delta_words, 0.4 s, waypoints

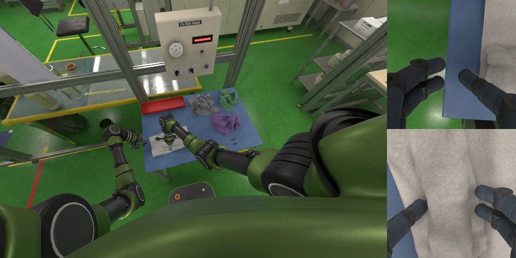R -176 901 359, -16 98 8, -23 -12 97, 52, tips 0 -35 146, 12 34 147, -12 34 147. L -357 849 319, 0 100 0, 97 0 23, 14, tips 0 16 146, 12 -15 147, -12 -15 147. Base. Camera 1734, 0 88 47, 100 0 0

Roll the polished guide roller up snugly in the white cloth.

R down 6 tipnear 2 open 1i500500500m500500500 L right 0 open 1t500500500i500500500m500500500 B500500500
